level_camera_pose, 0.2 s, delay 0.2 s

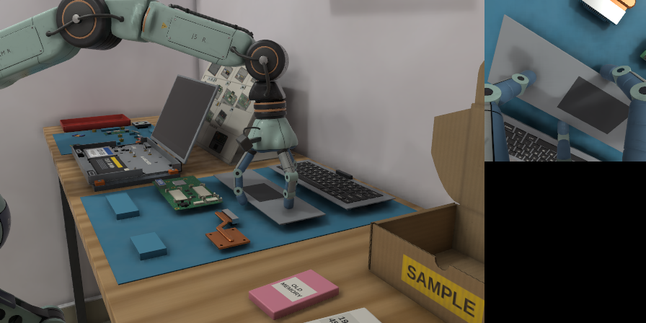R 56 319 853, 5 99 -12, -43 12 90, 95, tips 0 -50 147, 53 27 147, -51 26 147. Base. Camera 345, 0 28 96, 100 2 0
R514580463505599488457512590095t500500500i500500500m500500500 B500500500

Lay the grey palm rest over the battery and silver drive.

R514577463505599489457512590080t500502500i489497501m512497500
